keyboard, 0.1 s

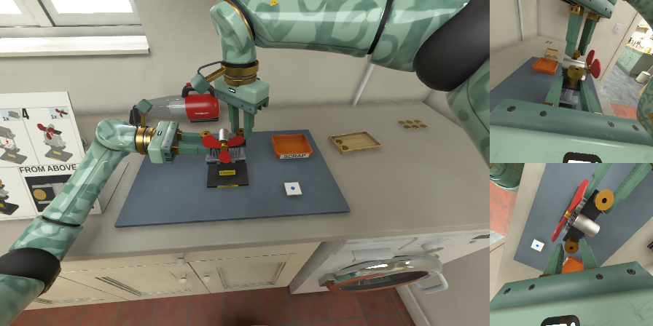R -8 264 365, 1 100 0, -75 1 66, 31. L -98 301 358, 99 14 7, 7 -1 -100, 32. Base. Head -5 46. Camera 1355, 0 72 70, 100 0 0

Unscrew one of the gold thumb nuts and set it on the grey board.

R> e13 L> x32
